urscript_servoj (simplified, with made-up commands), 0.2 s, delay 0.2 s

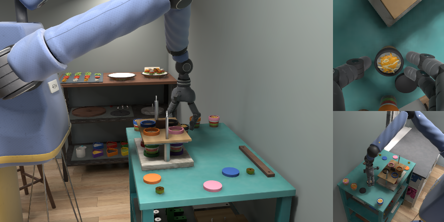R joints 118 3 -118 105 -57 21 47, 663 146 57, 0 0 -100, -81 59 0, 61, tips 0 -43 176, 15 41 178, -15 41 178. Torso joints 616. Base. Camera 454 -1282 530, 9 96 -27, 100 -9 0
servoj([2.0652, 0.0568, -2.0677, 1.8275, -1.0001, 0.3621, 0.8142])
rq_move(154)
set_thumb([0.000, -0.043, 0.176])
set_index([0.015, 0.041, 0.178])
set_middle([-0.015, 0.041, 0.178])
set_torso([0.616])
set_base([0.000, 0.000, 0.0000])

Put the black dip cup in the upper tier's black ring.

servoj([2.0641, 0.0520, -2.0814, 1.8296, -0.9835, 0.3532, 0.8191])
rq_move(180)
set_thumb([0.000, -0.034, 0.177])
set_index([0.015, 0.032, 0.178])
set_middle([-0.015, 0.032, 0.178])
set_torso([0.615])
set_base([0.000, 0.000, -0.0005])
